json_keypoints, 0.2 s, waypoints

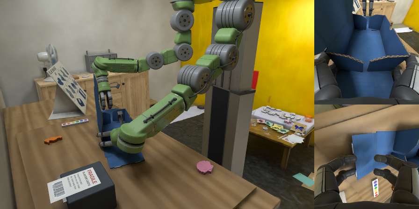R 541 -204 46, 3 43 -90, 6 90 43, 35, tips 18 -28 131, 18 24 129, -18 24 129, -18 -34 132. L 558 110 42, -5 -90 -42, -100 5 1, 126, tips 19 83 138, 18 -82 141, -18 -78 143, -18 72 146. Base. Camera 719 849 442, -39 -86 -34, -91 42 -2
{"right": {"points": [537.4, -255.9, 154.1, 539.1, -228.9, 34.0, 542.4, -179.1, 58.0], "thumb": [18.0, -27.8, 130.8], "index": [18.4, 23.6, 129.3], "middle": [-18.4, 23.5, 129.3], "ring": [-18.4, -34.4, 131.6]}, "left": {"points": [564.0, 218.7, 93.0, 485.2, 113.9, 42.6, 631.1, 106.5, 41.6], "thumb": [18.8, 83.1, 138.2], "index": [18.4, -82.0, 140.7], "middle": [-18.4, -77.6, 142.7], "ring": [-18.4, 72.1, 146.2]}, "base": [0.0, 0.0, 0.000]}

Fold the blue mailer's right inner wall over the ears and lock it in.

{"right": {"points": [538.3, -260.0, 165.8, 540.7, -205.2, 57.8, 542.3, -177.7, 77.0], "thumb": [18.0, -22.6, 128.1], "index": [18.4, 16.7, 125.1], "middle": [-18.4, 16.6, 125.1], "ring": [-18.4, -17.7, 125.9]}, "left": {"points": [563.6, 215.6, 91.0, 484.8, 110.9, 40.5, 630.7, 103.1, 40.1], "thumb": [18.8, 83.8, 137.8], "index": [18.4, -76.2, 143.5], "middle": [-18.4, -63.5, 147.6], "ring": [-18.4, 52.1, 151.3]}, "base": [0.0, -0.1, 0.000]}
